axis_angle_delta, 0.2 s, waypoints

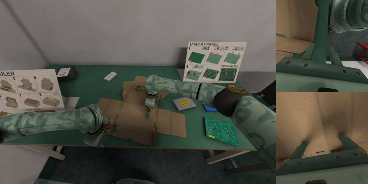R 524 -25 815, 0 0 -100, 99 -15 0, 108. L 303 189 840, 1 0 -100, -99 15 -1, 49. Base. Camera 153 8 1350, 68 7 -73, 11 -99 0

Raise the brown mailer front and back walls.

right position: -0.2 0.2 -1.0; rotation: 0.58 0.18 -0.80 0.4; gripper: 10.9
left position: 3.1 -0.7 3.0; rotation: -0.15 -0.99 0.03 11.4
base: 0.0 0.0 0.0
